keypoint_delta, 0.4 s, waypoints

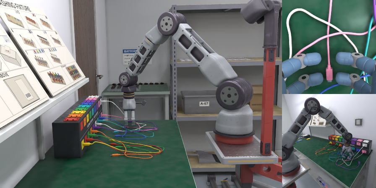R -71 462 1701, 0 100 0, 3 0 -100, 21, tips 18 -19 130, 18 18 130, -18 18 130, -18 -18 130. Base. Camera 476, 0 17 99, 100 2 0

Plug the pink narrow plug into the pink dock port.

R498520500504500492504500508t500505500i500496501m500496501r500503500 B500500500
